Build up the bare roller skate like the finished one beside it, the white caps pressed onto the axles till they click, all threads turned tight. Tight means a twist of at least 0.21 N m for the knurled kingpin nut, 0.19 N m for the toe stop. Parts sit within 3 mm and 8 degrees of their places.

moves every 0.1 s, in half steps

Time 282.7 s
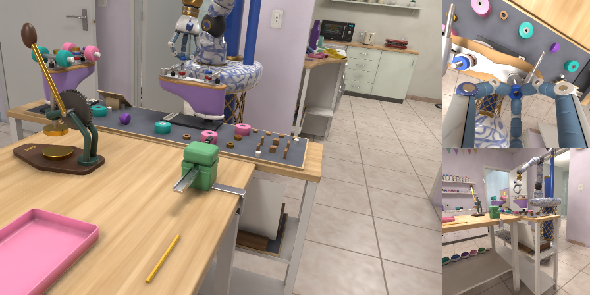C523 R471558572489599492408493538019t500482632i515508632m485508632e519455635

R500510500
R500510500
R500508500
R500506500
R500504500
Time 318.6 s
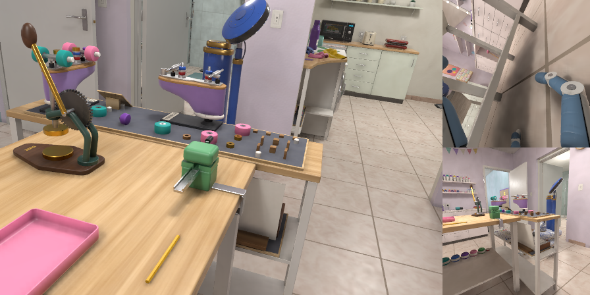C523 R414801616407513467514599499142t500391627i539522646m404554629e488713644

R517498532504514500500
R518498534504516500500
R520498535504516500500
R520498535505516498500
R521500533505516498500
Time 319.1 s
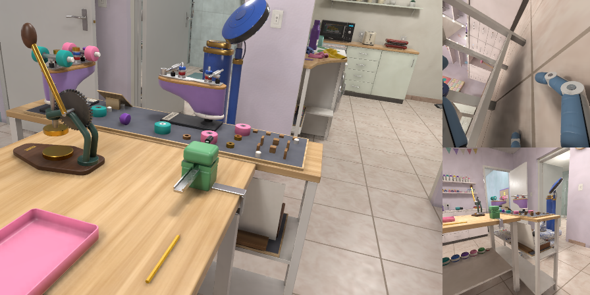C523 R419800626403515481515599500142t500391627i539522646m404554629e490710642

R521500533505516498500e496492495
R520498535504516497500e494492495
R520498535504516497500e497492496
R521498533505516498500e497494496
R521498533505516498500
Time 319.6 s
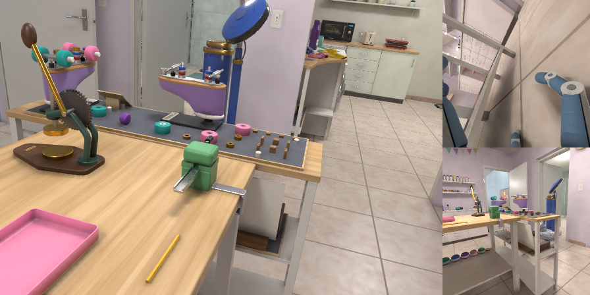C523 R425800636402518496518598500142t500391627i539522646m404553629e489708641

R521498533505516498500
R520498531505516498500
R518500530504516497500
R517500527504514497500
R517500524503512499500m501502500
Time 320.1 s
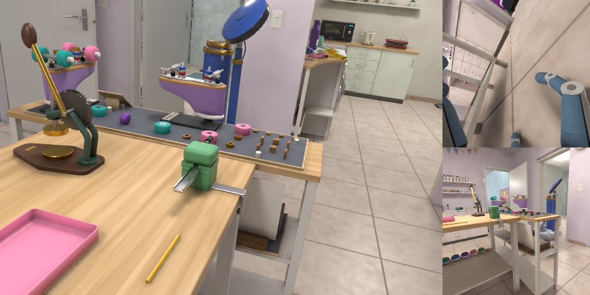C523 R431799645403520510520598500142t500391627i539522646m404553629e489706640

R513500523503512499500
R511500517504510497500
R509498514504506500500
R505500512504504500500
R503500508503504499500
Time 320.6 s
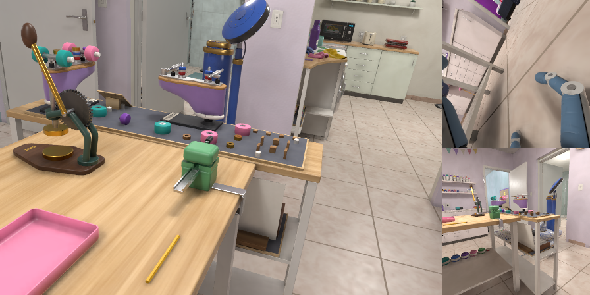C523 R433799649404520517521598500142t500391627i539522646m404553629e489705640

R503500504
R501500503
hold
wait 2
R500498500
R500488500e493488501
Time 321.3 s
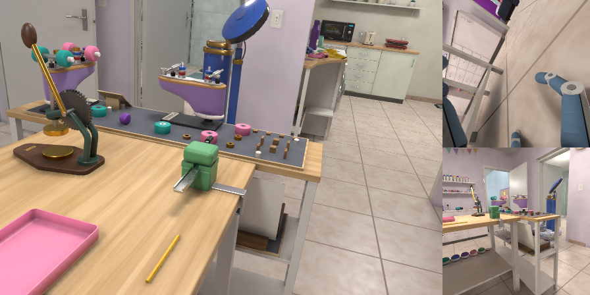C523 R434799649404521518521598500142t500391627i539522646m404554629e488705639

R500474500e493474501
R500460500500502500500e498462499
R500450500e500450496
R500454500e501454498
R500458500e500458500
